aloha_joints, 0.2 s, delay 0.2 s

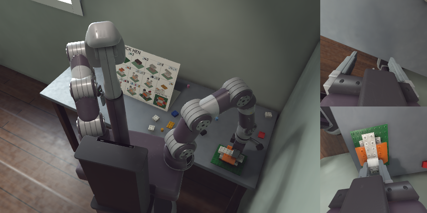R joints 54 20 36 105 0 18 -130, 249 -452 90, 0 0 -100, 97 -26 0, 30. L joints 27 29 25 100 0 25 -27, 393 359 100, 0 0 -100, 0 -100 0, 94. Torso joints 670. Base. Camera -538 -251 1252, 64 15 -75, 24 -97 0
[0.474, 0.513, 0.444, 1.750, 0.001, 0.437, -0.476, 1.00, 0.951, 0.349, 0.636, 1.841, 0.005, 0.314, -2.268, 0.32, 0.670, 0.000, 0.000, 0.000]

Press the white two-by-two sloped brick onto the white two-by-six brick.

[0.474, 0.513, 0.444, 1.749, 0.001, 0.437, -0.475, 1.00, 0.945, 0.356, 0.640, 1.836, 0.004, 0.307, -2.261, 0.00, 0.670, 0.000, 0.000, 0.000]
